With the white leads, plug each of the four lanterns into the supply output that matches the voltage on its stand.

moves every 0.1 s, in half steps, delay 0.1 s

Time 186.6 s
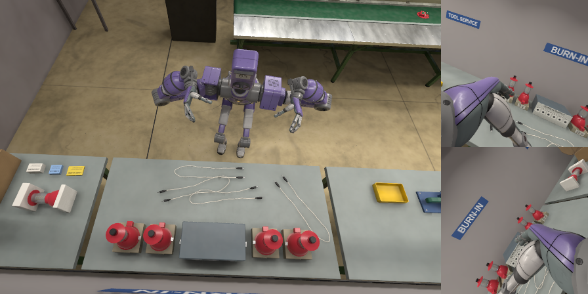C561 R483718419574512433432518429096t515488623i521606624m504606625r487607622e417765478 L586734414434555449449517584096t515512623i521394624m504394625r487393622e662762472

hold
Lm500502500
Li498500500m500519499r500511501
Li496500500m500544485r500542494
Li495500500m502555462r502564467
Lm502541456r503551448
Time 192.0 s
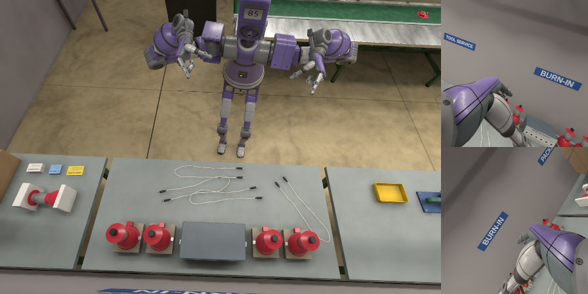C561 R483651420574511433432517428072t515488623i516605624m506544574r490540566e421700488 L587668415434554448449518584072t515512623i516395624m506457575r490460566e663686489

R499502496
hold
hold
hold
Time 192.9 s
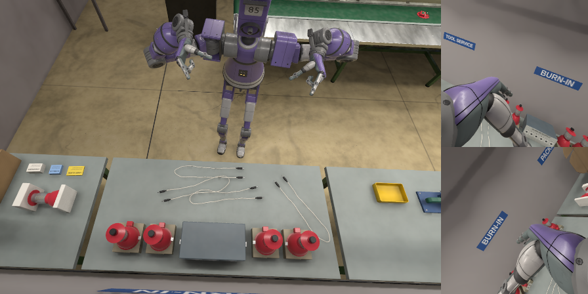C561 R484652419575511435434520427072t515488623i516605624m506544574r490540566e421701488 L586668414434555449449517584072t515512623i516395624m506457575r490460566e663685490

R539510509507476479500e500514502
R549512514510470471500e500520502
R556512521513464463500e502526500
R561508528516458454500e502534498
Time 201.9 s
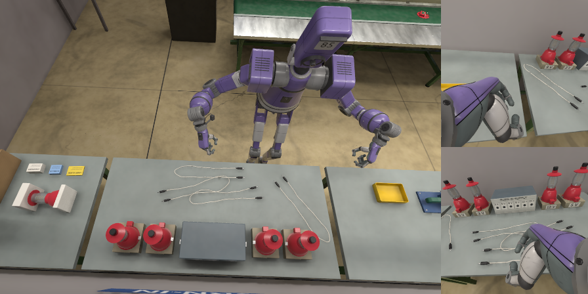C561 R505769392561579504472526407011t517528606i517565608m506543574r490540566e498751481 L690769379440579512485475596011t517472606i517435608m506457575r490460566e702760461

B522533507
B520530507
B519528507
B517526506
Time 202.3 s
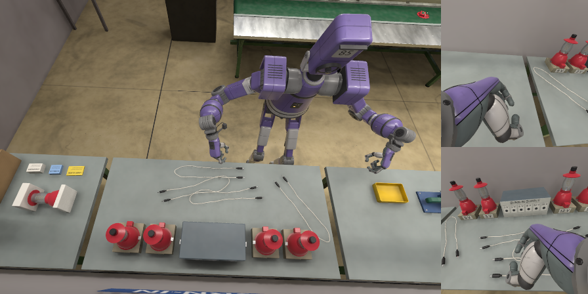C561 R518769381561579505474526407011t517528606i517565608m506543574r490540566e510751470 L704769372440579511483475595011t517472606i517435608m506457575r490460566e714760454

B515523505
B512519504
B510515503
B508512503
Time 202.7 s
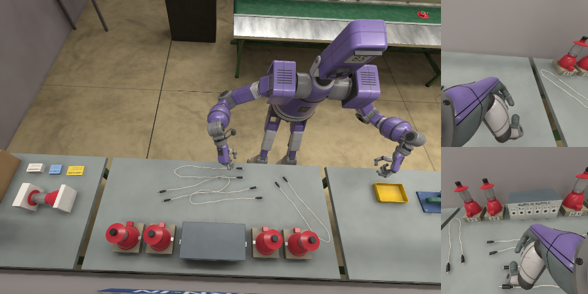C561 R527769374560579506475526407011t517528606i517565608m506543574r490540566e518751463 L713769367440579510482475595011t517472606i517435608m506457575r490460566e722760450

B505508502
B503504501
hold
hold
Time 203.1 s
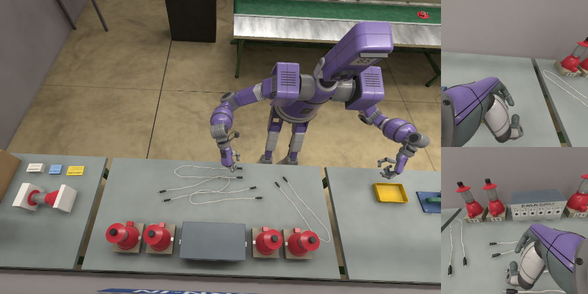C561 R530769372560579506475526406011t517528606i517565608m506543574r490540566e520751461 L716769366440579510482475595011t517472606i517435608m506457575r490460566e725760448

hold
hold
R500502500
R495514505496496501500
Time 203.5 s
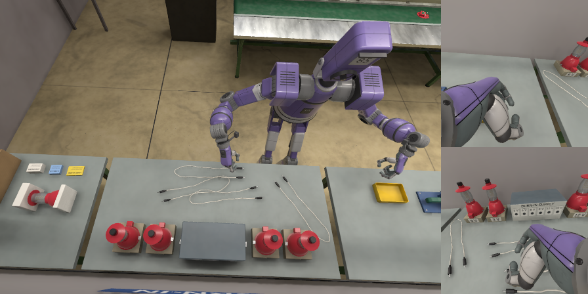C561 R530769372560579506475525406011t517528606i517565608m506543574r490540566e520751461 L715769366440579510482475595011t517472606i517435608m506457575r490460566e724760448

R490532513492492501500
R485554524486488500500
R480572532482484502500
R475584537479482503500
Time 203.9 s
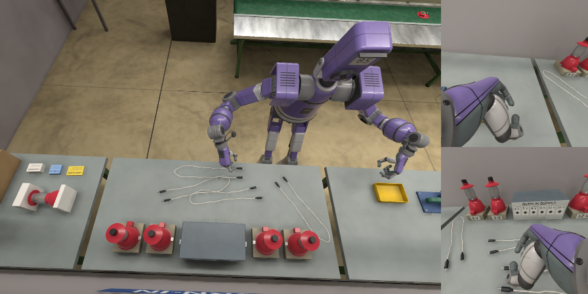C561 R527779376560580503483517403011t517528606i517565608m506543574r490540566e526755466 L715769366440579510482475595011t517472606i517435608m506457575r490460566e724760448

R475592539477480503500
R490588531479482503500
R505582521483486504500
R517564512490490503500
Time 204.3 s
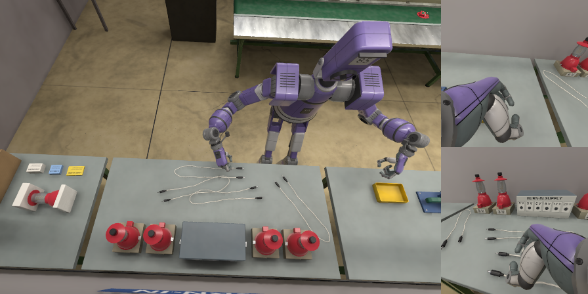C561 R524797382558582499495502400011t517528606i517565608m506543574r490540566e534761470 L715769366440579510482475595011t517472606i517435608m506457575r490460566e724760448

R518540504
R512518500
R504506499
hold
